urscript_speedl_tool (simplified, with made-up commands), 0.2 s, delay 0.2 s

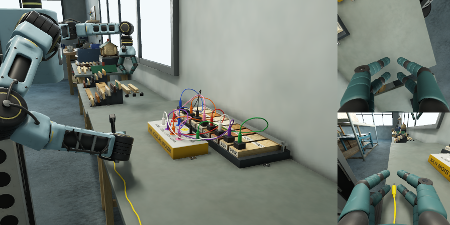R -211 358 935, -32 25 91, 94 0 33, 14, tips 19 -15 131, 19 15 131, -19 15 131, -19 -15 131. L -217 192 1495, -1 100 -9, -100 0 9, 14, tips 19 15 131, 19 -15 131, -19 -15 131, -19 15 131. Base. Camera 419, 0 27 96, 100 2 0

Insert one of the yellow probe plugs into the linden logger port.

right: speedl(in_tool([-0.037, 0.002, 0.007, 0.00, 0.00, 0.00]), a=5)
right: rq_move(223)
right: set_thumb([0.000, 0.000, 0.000])
right: set_index([0.000, 0.000, 0.000])
right: set_middle([0.000, 0.000, 0.000])
right: set_ring([0.000, 0.000, 0.000])
left: speedl(in_tool([0.000, 0.000, 0.000, 0.00, 0.00, 0.00]), a=5)
left: rq_move(224)
left: set_thumb([0.000, 0.000, 0.000])
left: set_index([0.000, 0.000, 0.000])
left: set_middle([0.000, 0.000, 0.000])
left: set_ring([0.000, 0.000, 0.000])
set_base([0.000, 0.000, 0.00])
